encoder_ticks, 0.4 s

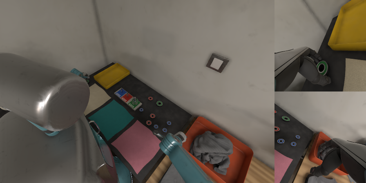R joints 101 43 -119 120 -140 64 -84, 470 -170 177, 0 0 -100, 100 0 0, 60, tips 15 9 124, 21 84 125, 4 84 125. L joints -23 49 31 68 34 -43 39, 233 749 16, 0 0 -100, -42 -91 0, 65, tips 15 -7 125, 21 -87 126, 4 -87 125. Torso joints 378. Base. Camera 156 -252 903, 36 54 -76, 84 -55 1
3194,2533,689,3416,456,2778,1094,60,15,9,124,21,84,125,4,84,125,1784,2601,2403,2822,2430,1561,2497,65,15,-7,125,21,-87,126,4,-87,125,378,0,0,2048

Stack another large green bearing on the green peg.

3194,2533,689,3416,456,2778,1094,60,15,9,124,21,84,125,4,84,125,1784,2601,2404,2822,2430,1561,2497,40,15,-19,125,21,-74,126,4,-72,126,378,0,0,2048
